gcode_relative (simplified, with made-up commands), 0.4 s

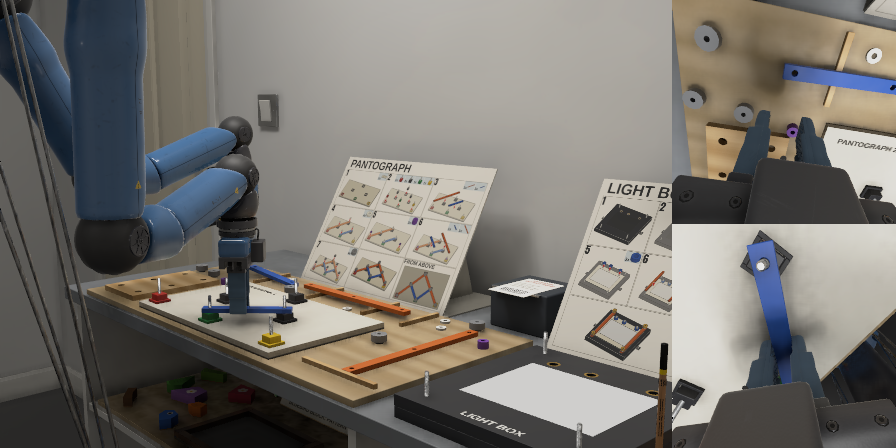R 342 -98 882, 0 0 -100, -70 -71 0, 17. L 554 216 933, 0 0 -100, -1 -100 0, 28. Base. Camera -429 -1256 1248, 64 75 -16, 76 -65 -1

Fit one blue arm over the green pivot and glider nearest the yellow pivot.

T1 G91 G1 X-0.4 Y-0.8 Z0.0 A-0.1 B-0.1 C0.0 S27.7
